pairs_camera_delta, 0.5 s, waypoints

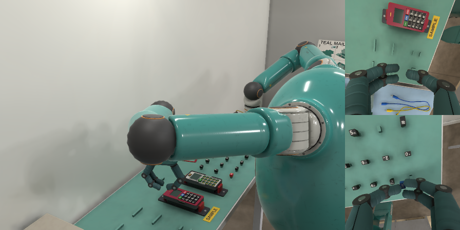R 311 125 1507, 1 92 38, 63 -30 72, 2, tips 0 -11 130, 12 10 131, -12 7 130. L -23 213 1078, 3 92 38, 92 12 -36, 12, tips 0 15 130, 12 -14 130, -12 -14 130. Base. Camera 1555, -2 -92 -39

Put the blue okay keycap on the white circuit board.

R: position x=-99 y=+34 z=-98 rotation rx=+0.3 ry=+38.9 rz=+15.8 grip=-2 thumb thumb_x=+0 thumb_y=+2 thumb_z=-1 index index_x=+0 index_y=-3 index_z=-2 middle middle_x=+0 middle_y=+0 middle_z=+0 | L: position x=+0 y=+0 z=+0 grip=-1 thumb thumb_x=+0 thumb_y=+1 thumb_z=+0 index index_x=+0 index_y=-1 index_z=+0 middle middle_x=+0 middle_y=+1 middle_z=+0 | base forward=+0 left=+0 turn_left=+0.0
